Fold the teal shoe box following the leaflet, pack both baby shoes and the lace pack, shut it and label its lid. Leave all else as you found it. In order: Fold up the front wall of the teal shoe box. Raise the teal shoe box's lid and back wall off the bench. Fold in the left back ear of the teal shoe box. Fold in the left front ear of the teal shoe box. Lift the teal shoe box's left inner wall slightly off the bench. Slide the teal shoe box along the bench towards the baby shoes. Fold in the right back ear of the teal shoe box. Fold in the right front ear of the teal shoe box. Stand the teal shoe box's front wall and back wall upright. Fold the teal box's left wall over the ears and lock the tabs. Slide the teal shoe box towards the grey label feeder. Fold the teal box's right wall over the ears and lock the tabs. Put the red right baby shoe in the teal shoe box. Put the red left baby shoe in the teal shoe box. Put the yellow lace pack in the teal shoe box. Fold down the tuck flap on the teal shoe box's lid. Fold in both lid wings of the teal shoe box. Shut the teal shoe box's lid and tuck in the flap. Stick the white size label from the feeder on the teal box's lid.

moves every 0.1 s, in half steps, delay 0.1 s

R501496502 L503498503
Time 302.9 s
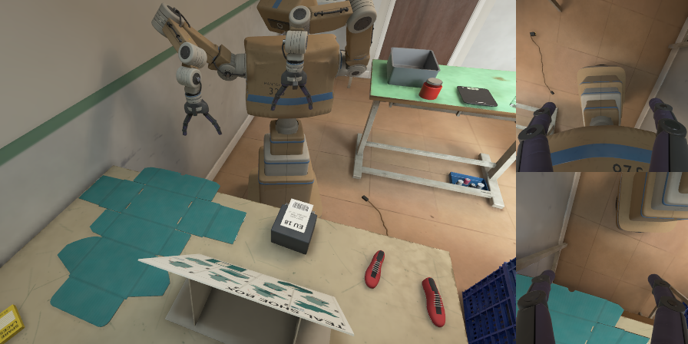C544 R435648466500600500600500499126t500426646i500574647e415556514 L528624471500600500400500501126t500575646i500426647e582550492

R501494502 L503494503
R501484502e502488499 L503486503e496490501
R503472503e502474499 L501474502e495476503
R504460501e503460497 L501462502e495464503
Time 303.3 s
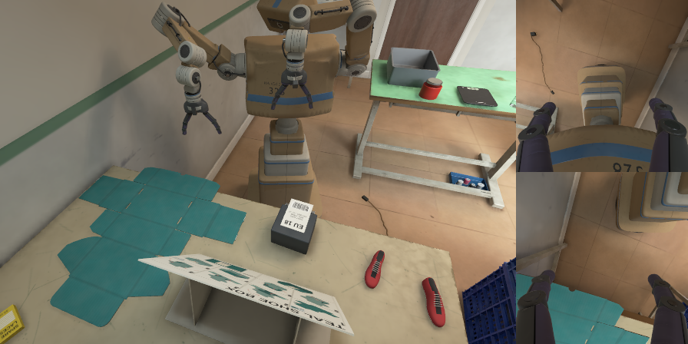C544 R435646467500600500600500499126t500426646i500574647e415555515 L528622471500600500400500501126t500575646i500426647e582550493

R501452502e504454499 L503454503e496458505
R501442502e508450502 L503444503e495454509
R501444502e506450502 L501442502e495454511
R503450503e504454499 L501450502e494456507
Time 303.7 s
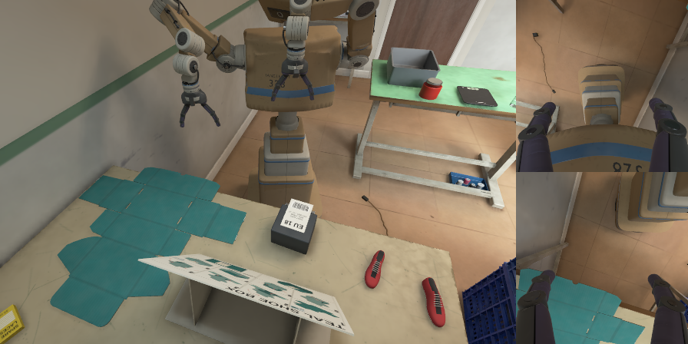C544 R435636466500600500600500499126t500426646i500574647e416546516 L528612472500600500400500501126t500575646i500426647e581541494

R501454502e503456497 L501456502e495458503
R502452501e503456497 L504454501e497456503
R504454501e502456499 L503454503e497458503
R504456501e501458498 L503456503e498458501
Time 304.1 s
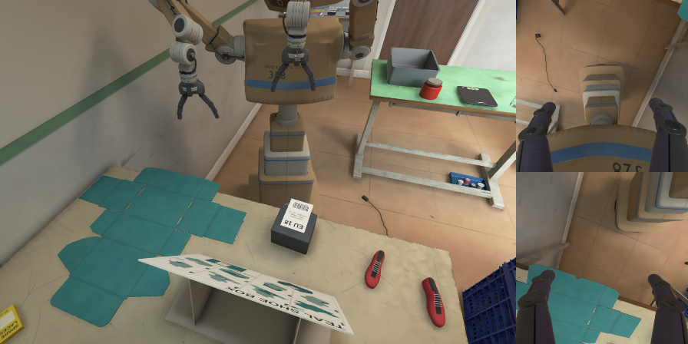C544 R435627466500600500600500499126t500426646i500574647e416537516 L528603471501600500400501501126t500575646i500426647e581532495

R501454502e501456498 L501454502e496458501
R501452502e501456498 L501454502e496458501
R501452502e502454499 L501452502e495456503
R503454503e503456497 L503456503e498458501
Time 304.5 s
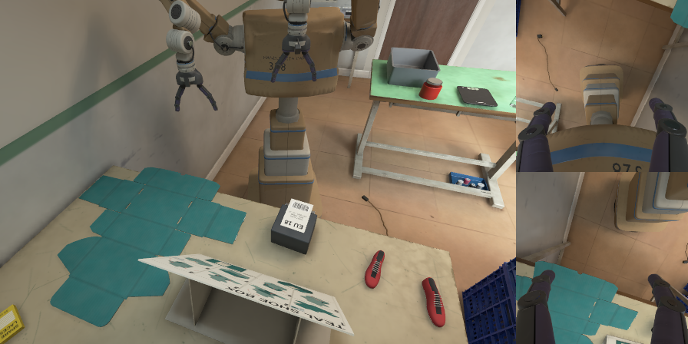C544 R435618466500600500600500499126t500426646i500574647e417527516 L528594471500600500400500501126t500575646i500426647e581523496

R503456503e501458496 L503458503e498458501
R503454503e501458496 L503456503e498458501
R501454502e501456498 L504454501e496458501
R501452502e503454497 L504452501e496456501
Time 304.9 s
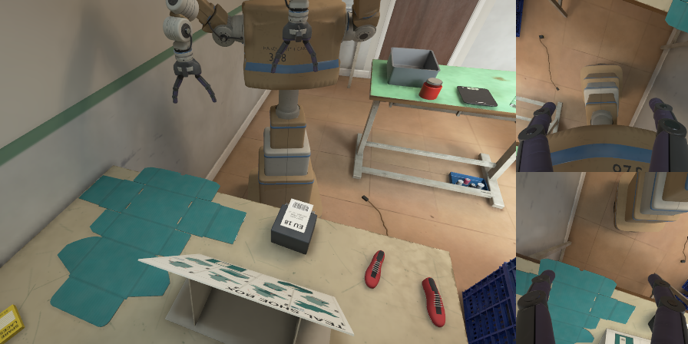C544 R436609467500600500600500499126t500426646i500574647e417518516 L528585471500600500400500501126t500575646i500426647e581514496

R501456502e501456496 L503458503e496458499
R504462501e500460494 L501464502e497460495
R504472501e498468491 L501474502e498468493
L503486503
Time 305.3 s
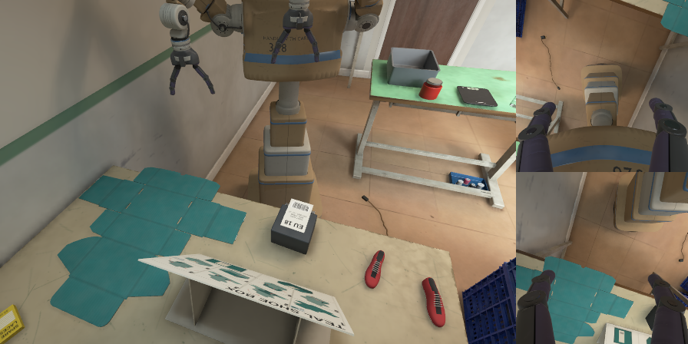C544 R436601466500600500600500499126t500426646i500574647e417509516 L528577471500600500400500501126t500575646i500426647e581505496

R501494502 L503494503
hold
hold
hold
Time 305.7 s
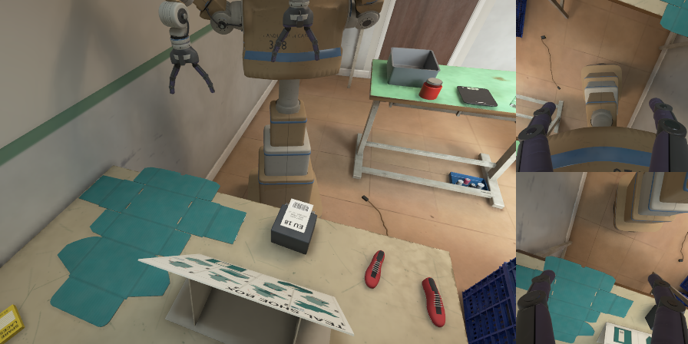C544 R435600466500600500600500499126t500426646i500574647e417507515 L528577471500600500400500501126t500575646i500426647e581503496

hold
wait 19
R501498504501498498500
R500502506499494496500
R498506508498490493500e492504506
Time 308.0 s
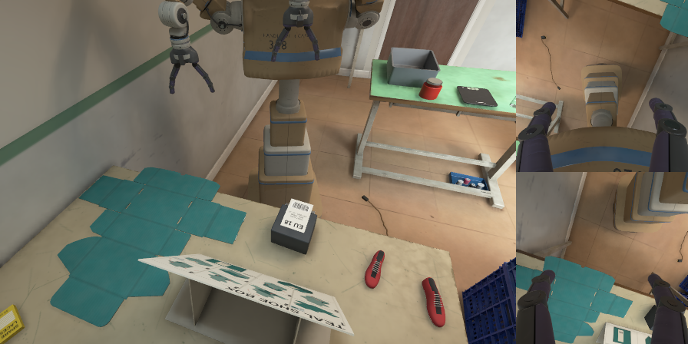C544 R435600467501600501600499500126t500426646i500574647e417507515 L528577471500600500400500501126t500575646i500426647e581503496

R497510510498488491500e493502510
R497512512499484489500e488506511
R496514513498480485500e483512516
R496518513495476482500e478514519
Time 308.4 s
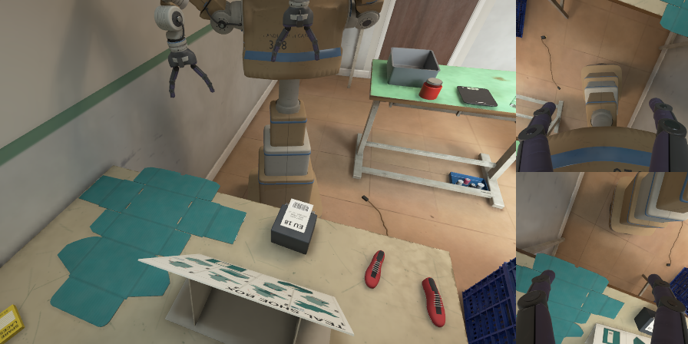C544 R434603468508600500599492510126t500426646i500574647e415508518 L528577471500600500400500501126t500575646i500426647e581503496

R497522516492472479500e474516524
R501524519490470476500e474518526
R505524520486468475500e473522528
R508526521481466472500e470526531
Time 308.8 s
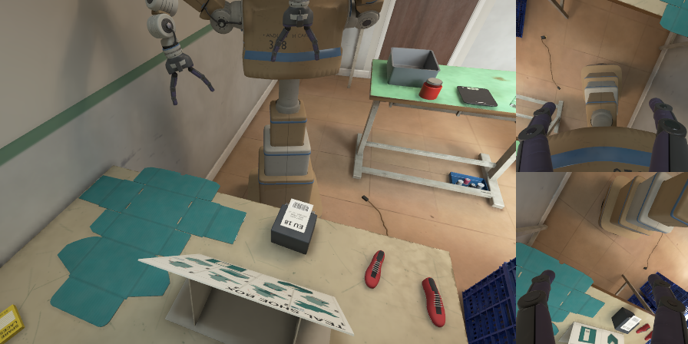C544 R434608471524597498593478530126t500426646i500574647e410511523 L528577471500600500400500501126t500575646i500426647e581502496

R513526520475464470500e467532534
R517528520472462469500e468536532
R523526521465460469500e468540532
R529524521458460467500e468544532
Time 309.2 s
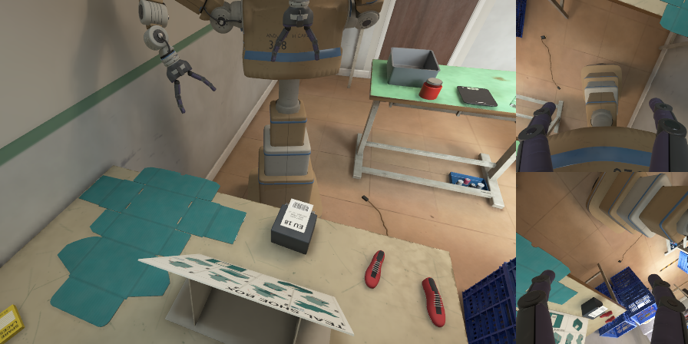C544 R437614474546588490575467557126t500426646i500574647e404517530 L528577471500600500400500501126t500575646i500426647e581503496

R534520518451462467500e468550532
R539518518446466470500e470554531
R545514517439468472500
R546510515434472475500
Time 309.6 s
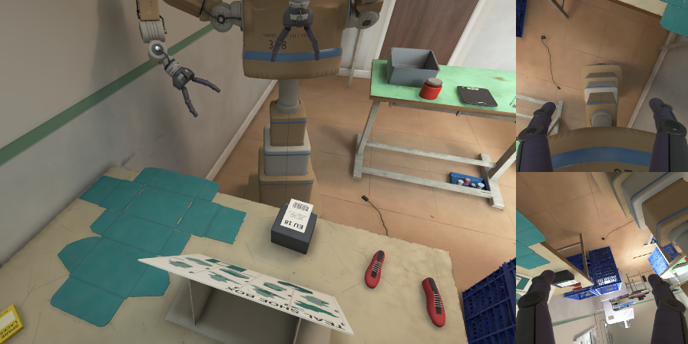C544 R445618477568570477551478584126t500426646i500574647e397527537 L528577471500600500400500501126t500575646i500426647e581502496

R548504514428476477500e476566524
R549500512424482482500e479568523
R547496512422486488500e482566513
R545492511421492492500e484566512
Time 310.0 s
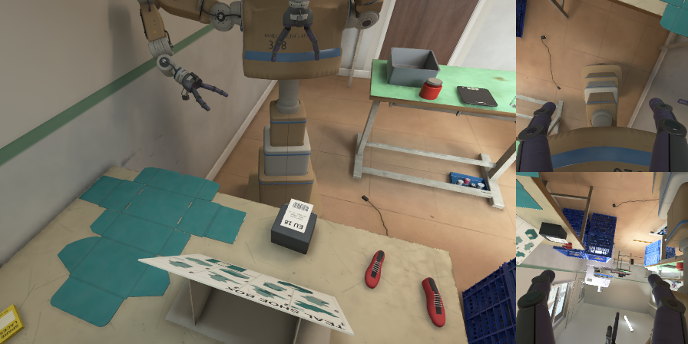C544 R455619479581542460536518592126t500426646i500574647e393539542 L528577471500600500400500501126t500575646i500426647e581503496

R540490512422498496500e488568507
R538488513422504502500e491570504
R531486515425510507500e493562494
R527486516427514514500e495560488 Le494502498
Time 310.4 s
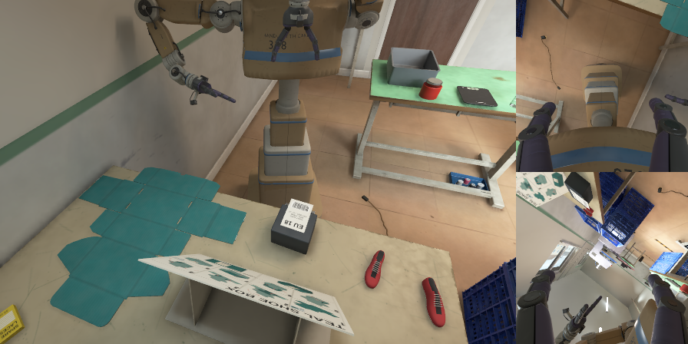C544 R462616480582515445535563569126t500426646i500574647e390552543 L528576471500600500400500501126t500575646i500426647e581503496

R546500507439506516500e498568470
R590514491456484514500e502580449
R629540486496462505500e508578421
R635558494541452504500e514556415
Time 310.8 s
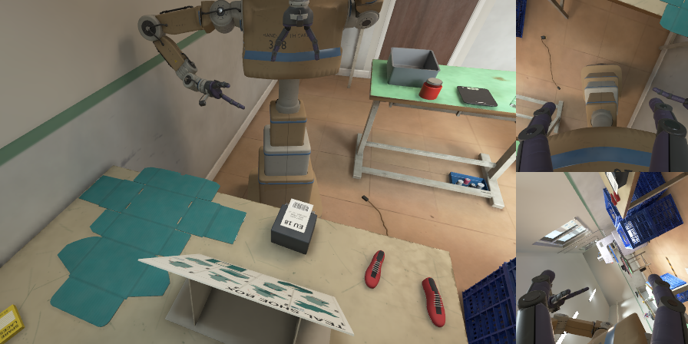C544 R475617480583501444527587542126t500426646i500574647e390566537 L528577471500600500400500501126t500575646i500426647e581503495

R623568507563452512500
R606570516566456523500
R580568519558462536500
R556562514547470545500
